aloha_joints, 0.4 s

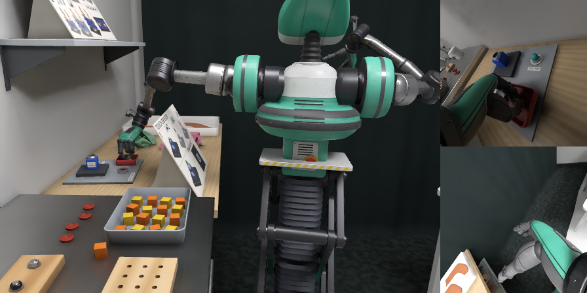R joints 83 53 -46 123 -116 91 -40, 497 -124 433, 50 72 -48, 60 -69 -41, 96, tips 15 -12 123, 21 106 124, 4 106 125, -13 107 122, -28 104 102. L joints 19 99 -56 72 83 -80 134, 177 737 38, 0 -1 -100, 89 -46 0, 14, tips 14 -29 125, 24 -58 126, 6 -58 126, -10 -43 56, -22 -42 51. Torso joints 320. Base. Camera -1201 59 507, 94 18 -27, 19 -98 1
[0.335, 1.724, -0.976, 1.263, 1.446, -1.393, 2.345, 0.15, 0.014, -0.029, 0.125, 0.024, -0.058, 0.126, 0.006, -0.058, 0.126, -0.010, -0.043, 0.056, -0.022, -0.042, 0.051, 1.455, 0.923, -0.800, 2.141, -2.028, 1.596, -0.707, 1.00, 0.015, -0.012, 0.123, 0.021, 0.106, 0.124, 0.004, 0.106, 0.125, -0.013, 0.107, 0.122, -0.028, 0.104, 0.102, 0.320, 0.000, 0.000, 0.000]

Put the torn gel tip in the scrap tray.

[0.342, 1.761, -0.974, 1.291, 1.463, -1.406, 2.339, 0.25, 0.014, -0.024, 0.125, 0.024, -0.066, 0.126, 0.006, -0.066, 0.125, -0.010, -0.042, 0.058, -0.021, -0.041, 0.052, 1.455, 0.924, -0.799, 2.141, -2.028, 1.596, -0.707, 1.00, 0.015, -0.012, 0.123, 0.021, 0.106, 0.124, 0.004, 0.106, 0.125, -0.013, 0.107, 0.122, -0.028, 0.104, 0.102, 0.320, 0.000, 0.000, 0.000]
